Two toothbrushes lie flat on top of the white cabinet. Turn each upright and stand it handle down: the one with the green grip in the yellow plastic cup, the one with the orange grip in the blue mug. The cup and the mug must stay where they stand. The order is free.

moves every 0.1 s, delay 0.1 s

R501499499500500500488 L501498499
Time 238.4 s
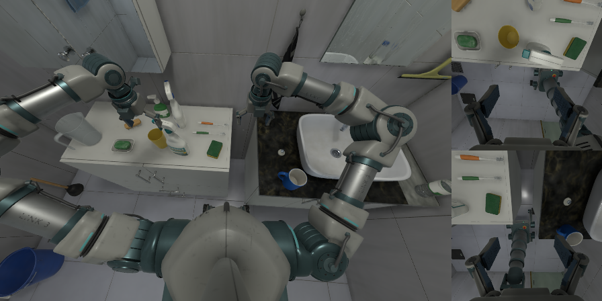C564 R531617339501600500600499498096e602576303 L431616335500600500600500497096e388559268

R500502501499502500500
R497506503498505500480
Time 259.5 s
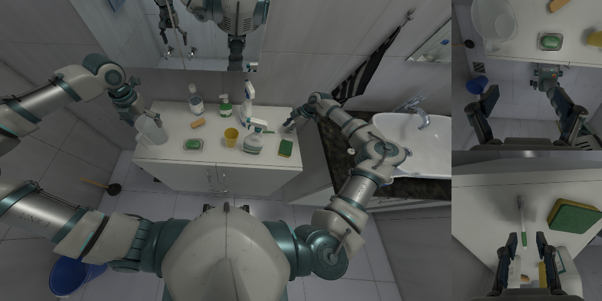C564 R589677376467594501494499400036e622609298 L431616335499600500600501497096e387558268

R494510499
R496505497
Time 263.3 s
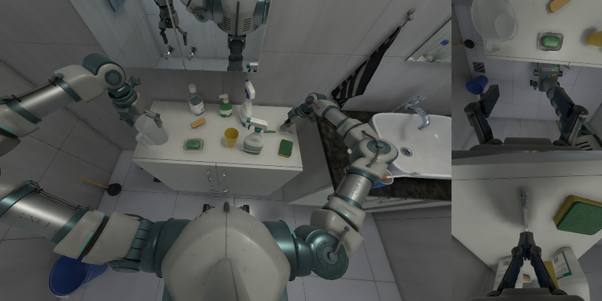C564 R588676377466594502495500400000e622608298 L431616335500600499600500497096e387559268

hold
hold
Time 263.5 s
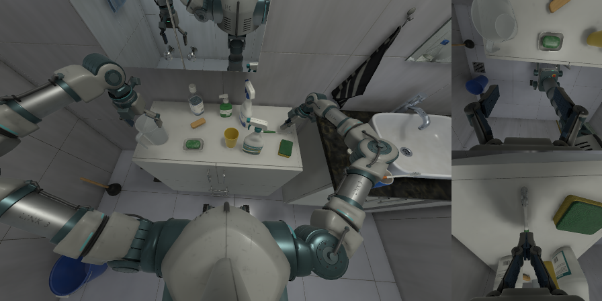C564 R588676377466594502495500400000e622608298 L431616335500600499600500497096e387559268

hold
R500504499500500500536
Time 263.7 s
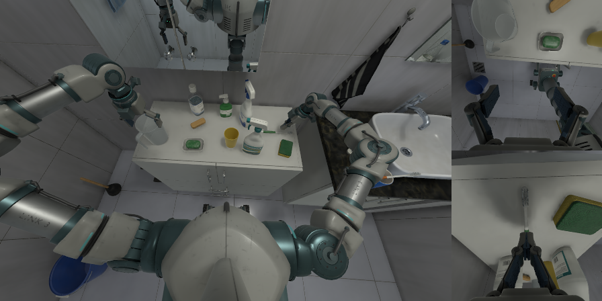C564 R588676377466594502495500400000e622608298 L431616335500600499600500497096e387559268

R499509499
R499510500
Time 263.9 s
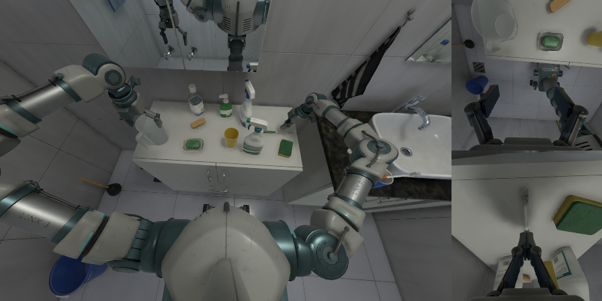C564 R588677377466594502495500400000e622608299 L431616335500600500600500497096e387559268

R500509500500499500500
R500505499
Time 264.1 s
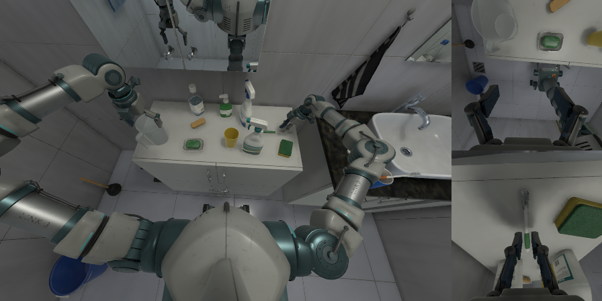C564 R588681378466594502495500400035e621610299 L431616335500600499600500497096e387559268

hold
hold
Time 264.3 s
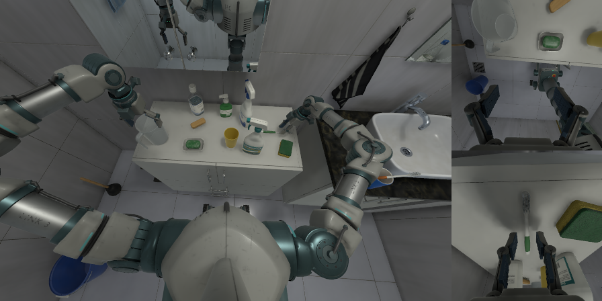C564 R588682378466594501496500400036e621610300 L431616335500600500600500497096e387559268

hold
R499504499
R499509499
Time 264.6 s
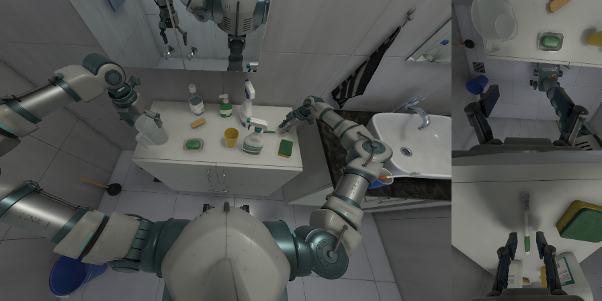C564 R588682378466594501496500400036e621610300 L431616335500600500600500497096e387559268

R500512499
R500511499501500500500
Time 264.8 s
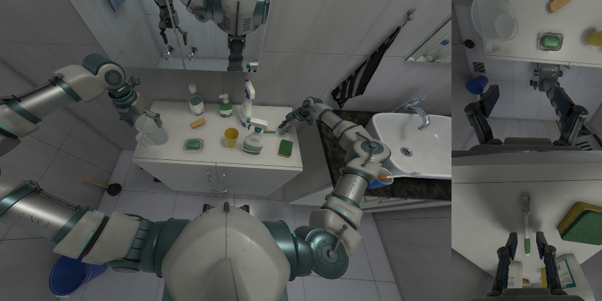C564 R587685378466594501496500400036e620612300 L431616335500600500600500497096e387559268

R500507499
R500504498
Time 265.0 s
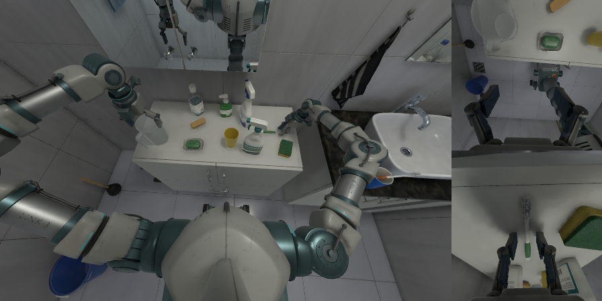C564 R587687378466594502496500400036e620614300 L431616335500600499600500497096e387559268

hold
hold
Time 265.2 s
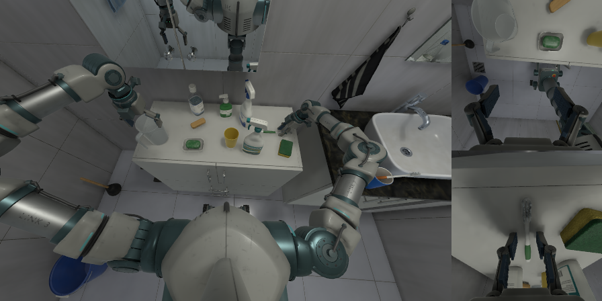C564 R588688378465594502496501400036e620614300 L431616335500600500600500497096e387559268

hold
R500501499500500499479
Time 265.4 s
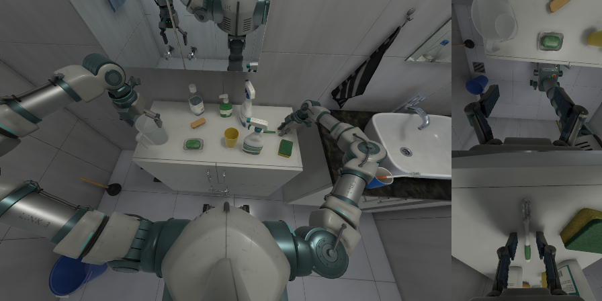C564 R588688378466594502496500400036e620614300 L431616336500600500600500497096e387559268

R500500499500500499490
R500500499500500500490
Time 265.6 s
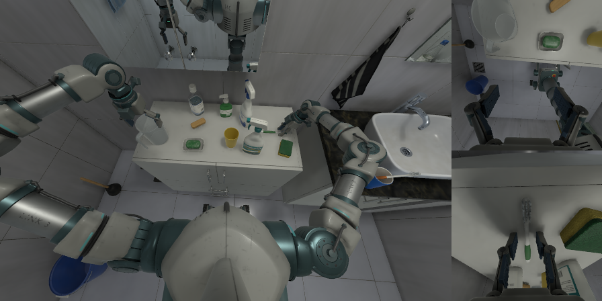C564 R588688378466594502496500400027e620613301 L431616336500600500600500497096e387559268

R499500499500500500473
hold
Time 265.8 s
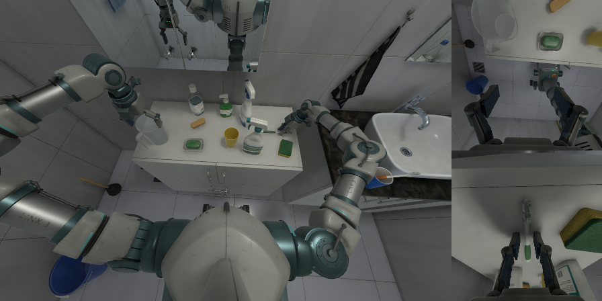C564 R588687378466594502495500400023e620614301 L431616336500600500600500497096e387559268

hold
R500500498
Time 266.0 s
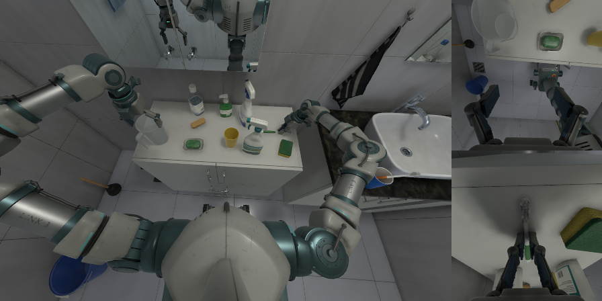C564 R587688378466594502495500400009e620613300 L431616336500600499600500497096e387559268

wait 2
R500499498
R500495498
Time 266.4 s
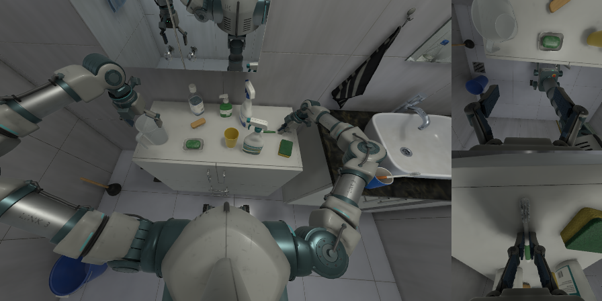C564 R587688378466594502495500400009e620613300 L431616335500600500600500497096e387559268

R500489498
R500481499
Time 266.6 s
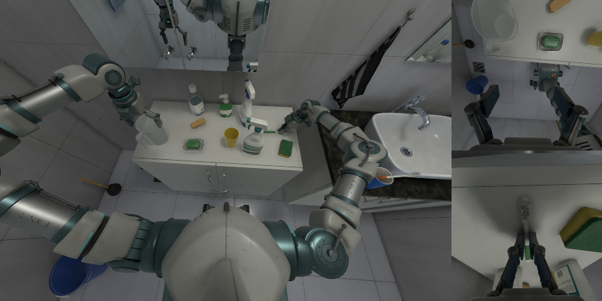C564 R587687378466594502496500400009e620613300 L431616335500600499600500497096e387558268

R500476499
R500477499
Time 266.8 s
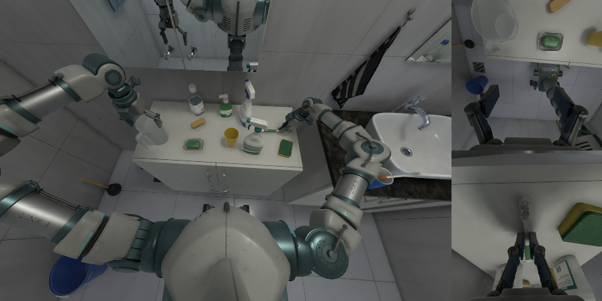C564 R588681378466594502495500400009e621610299 L431616335499600499600500497096e387558268

R499483498
R499490499
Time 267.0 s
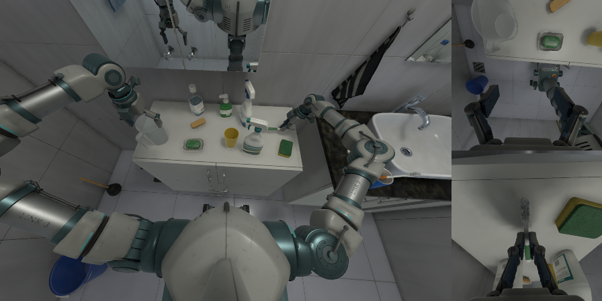C564 R587677378466594502496500400009e621609299 L431616335500600500600500497096e387559268

R500496499
hold
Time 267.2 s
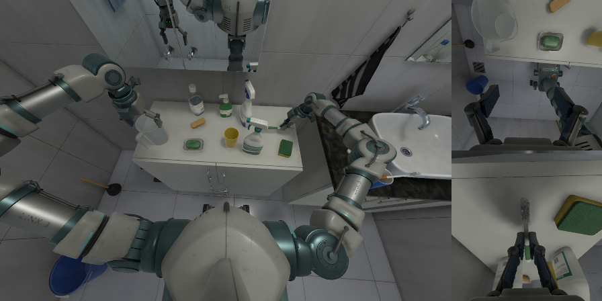C564 R587677378466594502496500400009e621609299 L431616335500600499600500497096e387559268

hold
hold
R506493495
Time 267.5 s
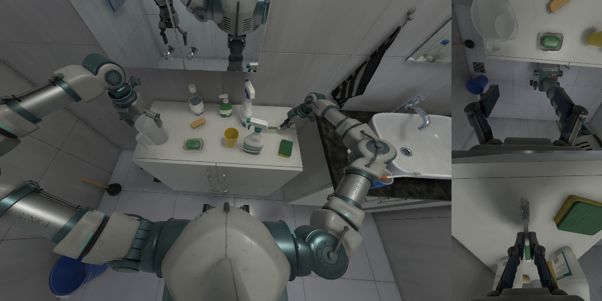C564 R587677378466594502496500400009e621609299 L431616335500600499600500497096e387559268

R511485491501499499500
R511475489500497496500e506485493
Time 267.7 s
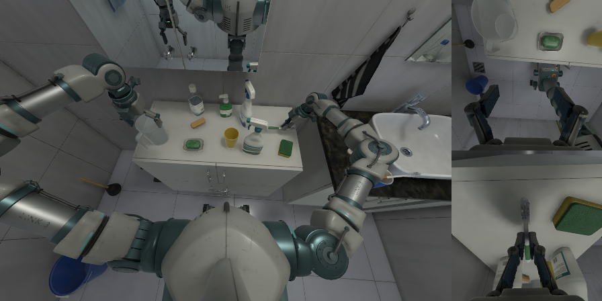C564 R590674376467594502496501400009e624607296 L431616335500600499600500497096e387558268

R507468487500495492500e501477496
R498463489500492488500e495474500
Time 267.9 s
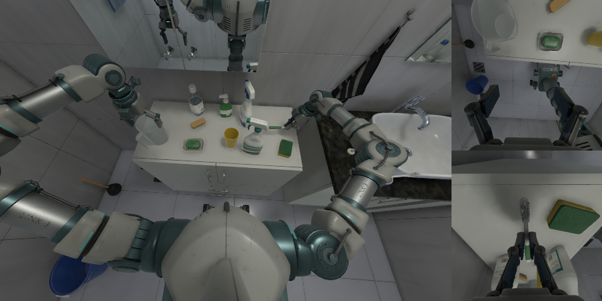C564 R592668374472596501500501400009e624602295 L431616336499600500600501497096e387559268

R491461491500490485500
R484458494500490484500
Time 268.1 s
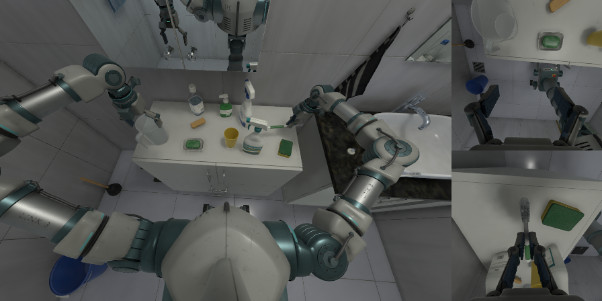C564 R590659372483599500507501400009e623596295 L431616335499600500600501497096e387559268

R480459496501490485500
R475458498502490485500
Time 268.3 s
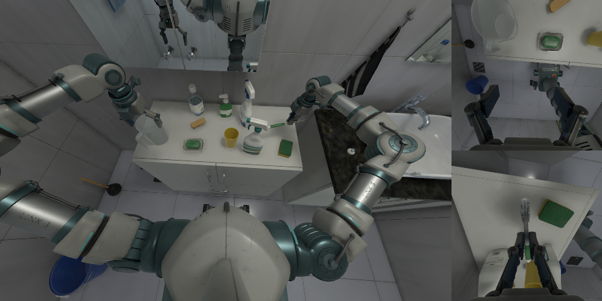C564 R586651371495600500515501401009e620590296 L431616335499600499600501497096e387558268

R472458500503490485500
R469458502504490485500
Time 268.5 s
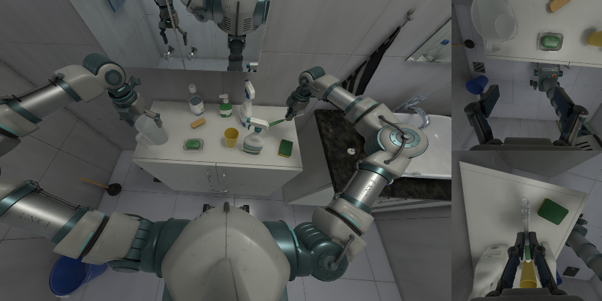C564 R580642371506600502522501403009e615584298 L431616335499600499600501497096e387558268

R466458504504490485500
R464459505504490485500e459473512
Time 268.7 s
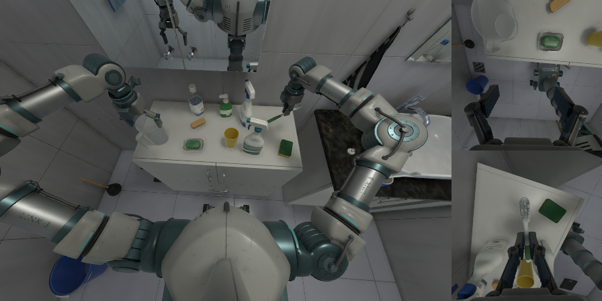C564 R573633372517598506530501405009e608579301 L431616335499600499600501497096e387558268

R463462505505490486500e458474510
R462464505506490486500
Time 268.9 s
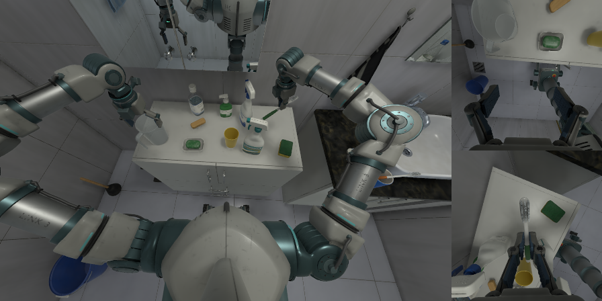C564 R565625374527595511537500407009e599572302 L431616335499600499600501497096e387558268

R460466505507489486500
R460470504508489486500
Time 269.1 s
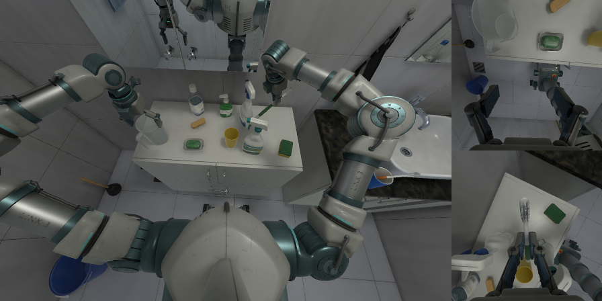C564 R559619375534592517542500409009e595570303 L431616335499600499600501497096e388558268

R461474502508490487500
R462478499508490487500
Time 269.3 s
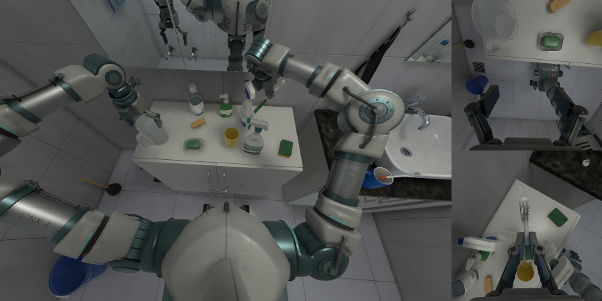C564 R548612376544586527551501414009e582565304 L431616335500600499600500497096e388558268

R462484496509490487500
R464490492509490488500
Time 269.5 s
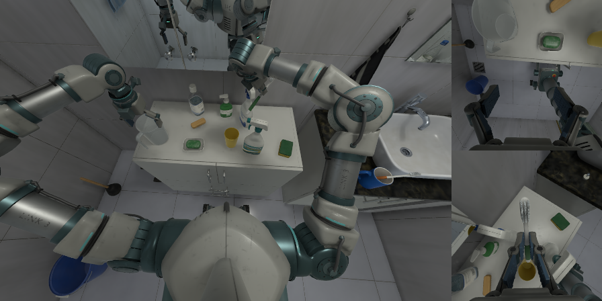C564 R539608375550579536558500418009e574562304 L431616335500600499600500497096e388558268

R466496489510490488500e471490495
R469503485510490489500
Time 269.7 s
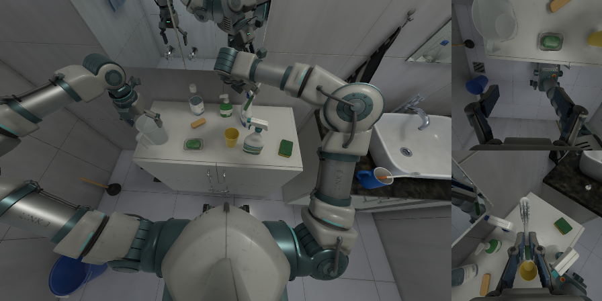C564 R531608373554571545564500423009e568559303 L431616335500600499600500497096e388558268

R471510482509490490500
R475521479508492492500
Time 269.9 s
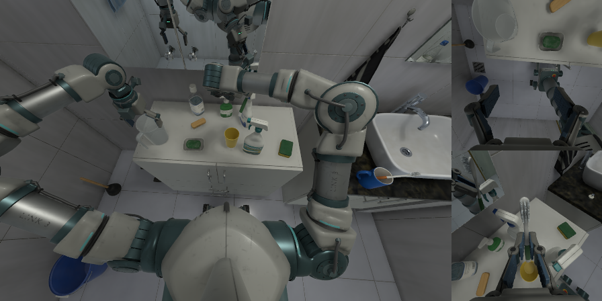C564 R524610370556563555570500428009e564558302 L431616336500600499600500497096e388558268

R478531478507494494500
R484539481505495496500
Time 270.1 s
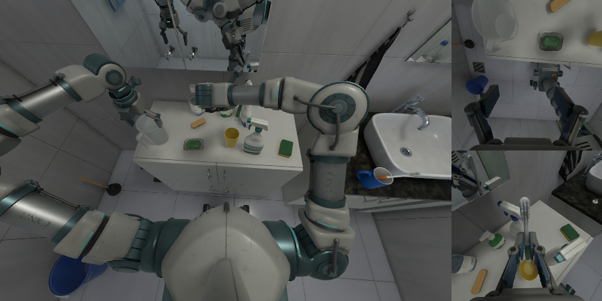C564 R519617365556556561573501432009e559559302 L431616336500600499600500497096e388558268

R491542486503497497500
R496541492
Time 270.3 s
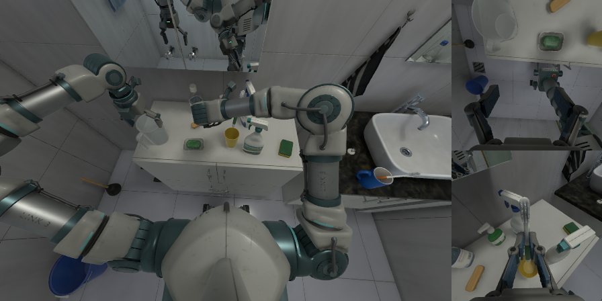C564 R517626362556553564575501434009e556562304 L431616336500600499600500497096e389558268

R499539496
R501537498
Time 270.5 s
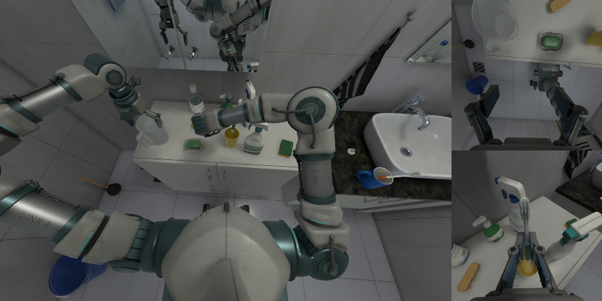C564 R516633362556553564575500434009e554564306 L431616336500600499600500497096e389558268

R501536498
R501535498e489520509
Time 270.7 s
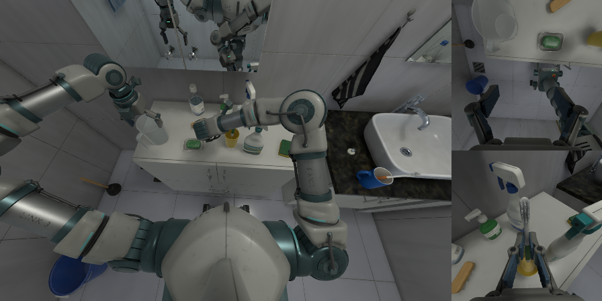C564 R516642362556553564575500434009e552568308 L431616336500600500600500497096e388558268

R501533498
R501526498
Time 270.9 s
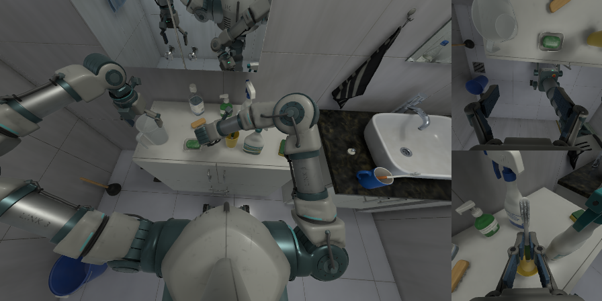C564 R516651361556553564575500434009e549574311 L431616335500600500600500497096e389558268

R501518498
R501509498
